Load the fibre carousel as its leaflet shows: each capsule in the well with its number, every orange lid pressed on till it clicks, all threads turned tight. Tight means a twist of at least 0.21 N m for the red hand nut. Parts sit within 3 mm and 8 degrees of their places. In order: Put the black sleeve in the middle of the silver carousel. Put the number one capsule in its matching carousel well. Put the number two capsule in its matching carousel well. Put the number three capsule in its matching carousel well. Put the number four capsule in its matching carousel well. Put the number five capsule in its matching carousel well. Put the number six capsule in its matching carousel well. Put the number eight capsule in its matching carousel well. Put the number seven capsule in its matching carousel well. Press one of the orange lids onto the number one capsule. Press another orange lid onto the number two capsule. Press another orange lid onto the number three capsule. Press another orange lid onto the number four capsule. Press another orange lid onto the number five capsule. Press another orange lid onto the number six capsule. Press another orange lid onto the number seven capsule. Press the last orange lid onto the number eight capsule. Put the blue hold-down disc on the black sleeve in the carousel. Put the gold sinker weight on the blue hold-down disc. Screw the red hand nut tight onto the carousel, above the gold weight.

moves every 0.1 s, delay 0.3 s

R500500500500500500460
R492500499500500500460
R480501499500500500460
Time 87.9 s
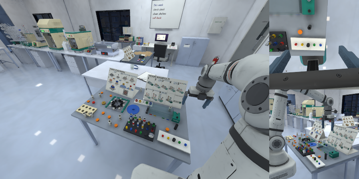C537 R593605349500600500596500472110e555520269

R476515499500500500460
R482536501500500500460
R492553503500500501460
R499558505500500501460
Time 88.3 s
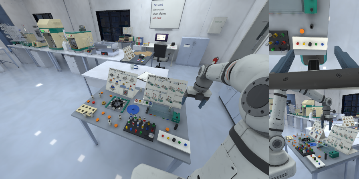C537 R589606349500600500596500472091e554519268

R503557504500500500500
R505557504
R505557505
R504558505
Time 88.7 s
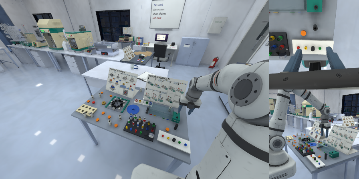C537 R585627350500600500596500472050e556521275

R504554505
R503550504
R502540503
R501530503
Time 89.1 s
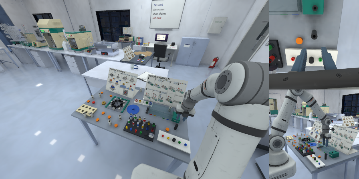C537 R587648352500600500596500472033e562527289

R501517502
R501507501
hold
hold
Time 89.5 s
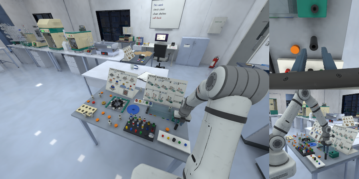C537 R588666354500600500596500472033e567534301

R500500500
R500502501
R500505502
R500510502
R500514501
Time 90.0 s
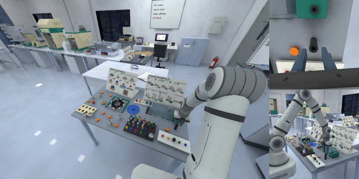C537 R588667354500600500596500472033e567535302

R499516500
R500514500500501500500
R500508499
R500502500500500500500
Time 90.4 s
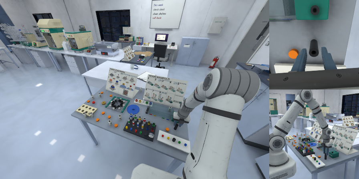C537 R588671355500600500596500472033e568537305

hold
R500500500500500500482
hold
hold
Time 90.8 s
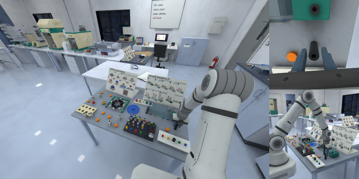C537 R588674355500600500596500472033e569539308

hold
hold
hold
hold
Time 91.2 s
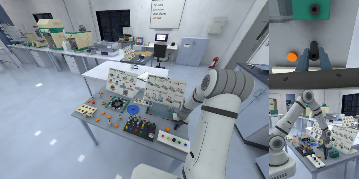C537 R588675355500600500596500472021e569539308

hold
R500483500
R500467500
R500457500
R500459500
R500460501
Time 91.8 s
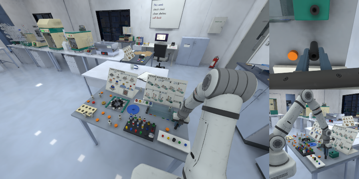C537 R588673354500600500596500472020e569538306

R500459500
R500459500
R500462500
R500476500
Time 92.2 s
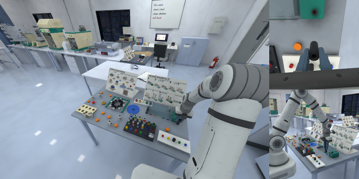C537 R588656355500600500596500472020e564530295

R500490500
hold
hold
hold
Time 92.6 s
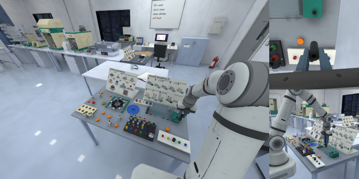C537 R588641355500600500596500472020e561526287

B498500505
B496500515
B493500529
R499500499 B490500544
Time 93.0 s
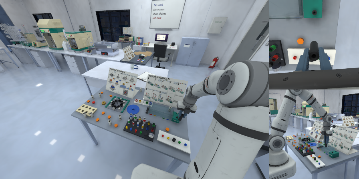C537 R588641355500600500596500472020e561526287

R498500500 B486500558
B484500572
R499499500 B482501584
R499500501500499500500 B480501597
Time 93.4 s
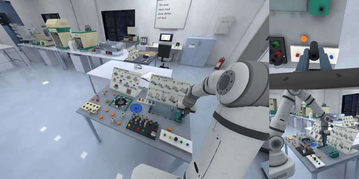C537 R588641355500600500596500472020e562526288

B478501610
B478502619
R499500500 B478503624
B477502630
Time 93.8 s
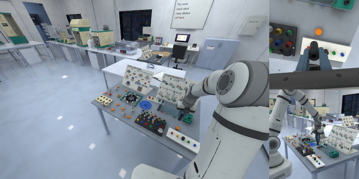C537 R588641355500600500596500472020e561526287

R500499499 B476502632
B478504630
B478504630
B481504628
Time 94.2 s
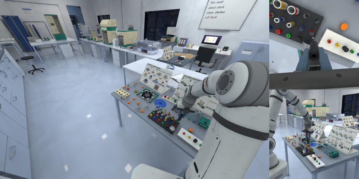C537 R587641355500600500596500472020e562526288

B484507618
B485505609
B487505598
R502499498 B492508581
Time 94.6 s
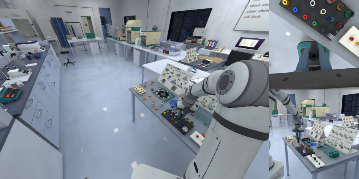C537 R587641355500600500596500472020e562526288

B494507563
R502500499 B495506545
R502498497 B500508530
B504508525
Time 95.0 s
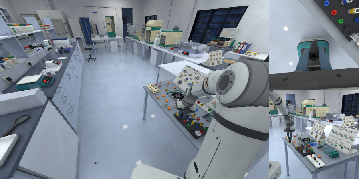C537 R588641355500600500596500473020e561526287

R501501501 B510508528
B515508534
B521509539
B525508546
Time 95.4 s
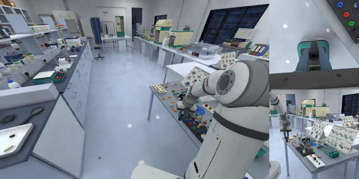C537 R588641355500600500596500472020e561526286

B531510556
R499500501 B536511566
B538511577
B540512585
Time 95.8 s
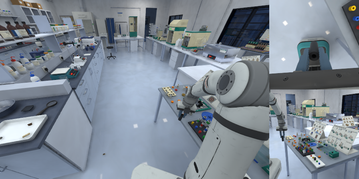C537 R588641355500600500596500472020e561526286

B543515588
R498501502 B544516590
R499500500 B543516592
B543519590
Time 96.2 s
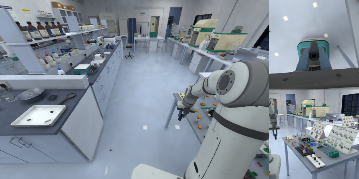C537 R588641355500600500596500472020e561526285

B541522584
B536521581
B533524571
B530528555
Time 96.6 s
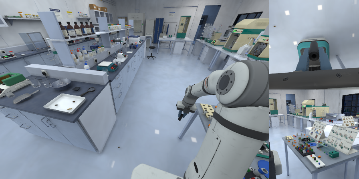C537 R587641355500600500596500473020e560526288

B524528549
B521530540
R501499499 B517533524
B512533515
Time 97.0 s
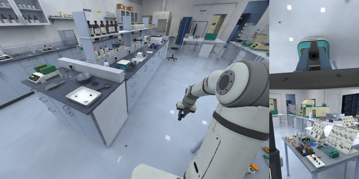C537 R588641354500600499596500472020e561526286

hold
B506535491
R500500500500501500500 B507535486
R501500500 B510535477
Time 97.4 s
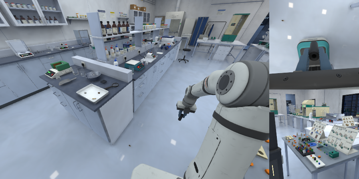C537 R588641355500600500596500472020e560526287

B512535464
B515534448
R501500499 B517533430
B520533414
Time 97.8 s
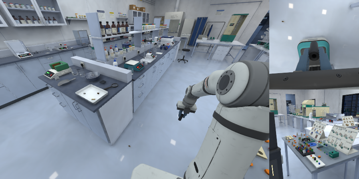C537 R588641355500600500596500472020e561526287

B521531401
R501499499 B523530390
B525528380
B527526371
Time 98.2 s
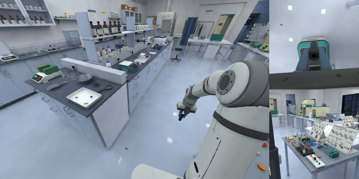C537 R588641355500600500596500472020e560526287

B528524362
R501500500 B529522355
R502501500 B529521349
B529518346
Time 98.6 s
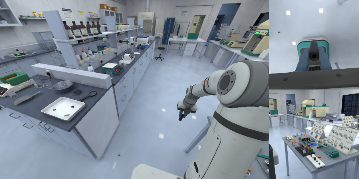C537 R589641355500600500596500472020e560526287

B529513345
R502501501500501500500 B529511342
R500500500 B527509342
B526505346
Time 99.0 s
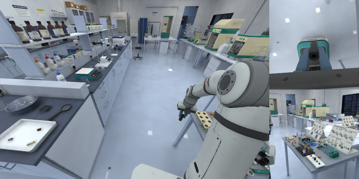C537 R589641354500600500596500472020e560526286

R502500500 B525501350
B522500352
B522495365
B524489386
